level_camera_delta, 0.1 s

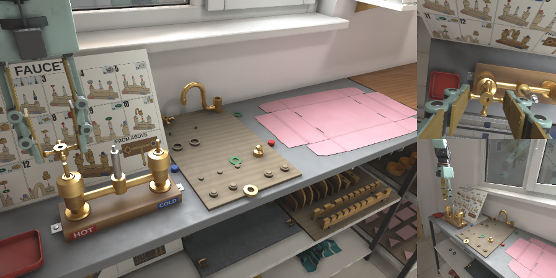R -245 319 442, 1 100 0, 87 -1 49, 58. Camera 1303, 3 56 83, 100 -5 0

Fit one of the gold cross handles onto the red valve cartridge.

R501507501500500500492
